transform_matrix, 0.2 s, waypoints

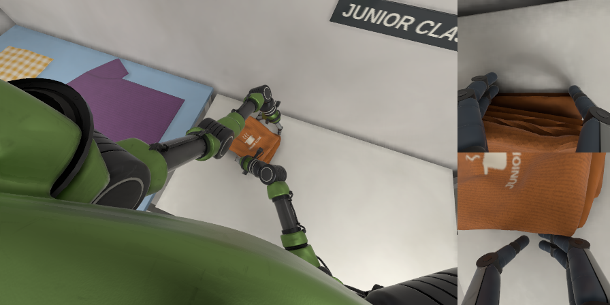R 406 72 42, 27 22 -94, -11 -96 -25, 14, tips 0 -16 145, 12 15 146, -12 15 147. L 664 32 24, 14 -3 -99, -22 -97 0, 113, tips 0 66 145, 12 -65 146, -12 -65 147. Base. Camera 89 22 883, 38 15 -91, 38 -93 0
right matrix: 0.956 -0.114 0.269 0.406 -0.175 -0.960 0.216 0.072 0.234 -0.254 -0.938 0.042; gripper: 0.014; thumb: 0.000 -0.016 0.145; index: 0.012 0.015 0.146; middle: -0.012 0.015 0.147
left matrix: 0.964 -0.225 0.139 0.664 -0.223 -0.974 -0.033 0.032 0.143 0.001 -0.990 0.024; gripper: 0.113; thumb: 0.000 0.066 0.145; index: 0.012 -0.065 0.146; middle: -0.012 -0.065 0.147
base: 0.000 0.000 0.000

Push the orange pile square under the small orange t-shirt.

right matrix: 0.960 -0.092 0.265 0.412 -0.153 -0.963 0.222 0.066 0.235 -0.254 -0.938 0.042; index: 0.012 0.015 0.147
left matrix: 0.965 -0.224 0.139 0.663 -0.222 -0.974 -0.032 0.032 0.143 0.000 -0.990 0.024; gripper: 0.114; thumb: 0.000 0.065 0.146; index: 0.012 -0.064 0.146
